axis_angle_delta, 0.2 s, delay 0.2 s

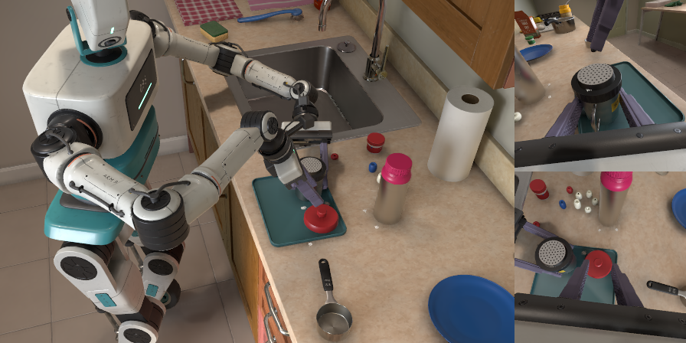R 555 -87 115, 47 20 -86, 35 -94 -3, 45. L 541 15 41, 15 -89 -43, -99 -17 1, 68. Base. Camera 557 -1013 1049, -10 72 -69, 99 15 0

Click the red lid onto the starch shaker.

right position: -0.3 0.2 -1.6; rotation: 0.11 -0.76 0.64 7.0
left position: 0.0 0.0 0.0; rotation: 0.95 -0.22 0.23 0.1; gripper: 5.9
base: 0.0 0.0 0.0
